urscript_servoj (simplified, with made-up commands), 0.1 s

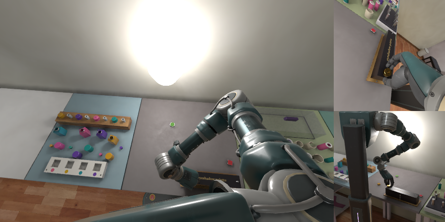R joints 58 23 -129 114 -115 90 46, 179 -125 88, 0 0 -100, -45 -89 1, 33, tips 15 23 124, 24 71 125, 6 71 126, -10 40 66, -21 39 59. Torso joints 895. Base. Camera 120 -14 822, 52 -9 -85, -17 -99 0
servoj([1.0074, 0.3975, -2.2490, 1.9934, -2.0143, 1.5628, 0.8010])
rq_move(167)
set_thumb([0.015, 0.023, 0.124])
set_index([0.024, 0.071, 0.125])
set_middle([0.006, 0.071, 0.126])
set_ring([-0.010, 0.040, 0.066])
set_little([-0.021, 0.039, 0.059])
set_torso([0.895])
set_base([0.000, 0.000, 0.0000])

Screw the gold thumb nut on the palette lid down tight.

servoj([1.0201, 0.3326, -2.3232, 2.0205, -2.0966, 1.6130, 0.7300])
rq_move(209)
set_thumb([0.015, 0.034, 0.124])
set_index([0.024, 0.061, 0.125])
set_middle([0.006, 0.065, 0.126])
set_base([0.000, 0.000, -0.0001])
